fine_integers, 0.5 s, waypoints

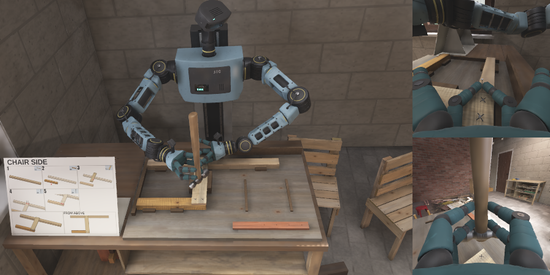R 672 -39 202, 60 80 0, 80 -60 0, 16, tips 19 -16 130, 19 16 131, -19 17 130, -19 -17 130. L 457 -70 91, 16 -98 -11, -99 -16 0, 112, tips 19 91 116, 19 -91 117, -19 -6 131, -19 10 131. Base. Camera 1608 74 1083, -79 -6 -61, -3 100 -6
67205,-3907,20230,-16672,-8350,-16695,1596,1871,-1611,13007,1857,1605,13057,-1857,1675,13047,-1857,-1721,13028,45713,-6952,9064,14156,-11992,12668,11170,1895,9060,11641,1857,-9056,11663,-1857,-605,13122,-1857,981,13064,0,0,0

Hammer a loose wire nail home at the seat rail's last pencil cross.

67145,-3961,20347,-16668,-8343,-16697,136,1885,876,11714,1757,-2105,10755,-1957,-1922,10751,-1957,1984,10626,45542,-6472,9191,14129,-11992,12774,11170,1889,9058,11642,1857,-8918,11726,-1857,-439,13066,-1857,787,13006,34,18,1
